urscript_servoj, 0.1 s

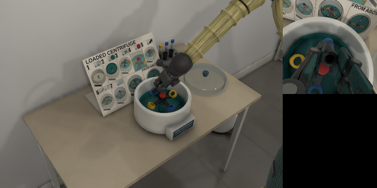R joints 149 40 27 122 87 63 104, 695 -328 192, 38 -34 -86, -62 -78 3, 27. Torso joints 507. Base. Camera 508 734 1146, 19 -70 -69, -96 -27 1
servoj([2.6044, 0.6900, 0.4641, 2.1366, 1.5139, 1.0928, 1.8225])
rq_move(192)
set_torso([0.507])
set_base([0.000, 0.000, 0.0000])

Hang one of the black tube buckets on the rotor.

servoj([2.5771, 0.6713, 0.4592, 2.1229, 1.5016, 1.0937, 1.8413])
rq_move(254)
set_base([0.000, 0.000, -0.0001])
